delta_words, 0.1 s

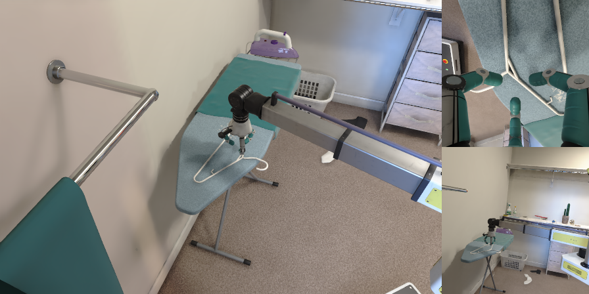R 61 970 973, 0 100 0, -12 0 99, 44, tips 0 -30 133, 26 16 133, -25 15 132. Camera 1906, -1 71 71, 100 2 0

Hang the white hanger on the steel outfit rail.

R right 2 up 1 near 2 cw 2 close 2t500501500i498498500m502499501
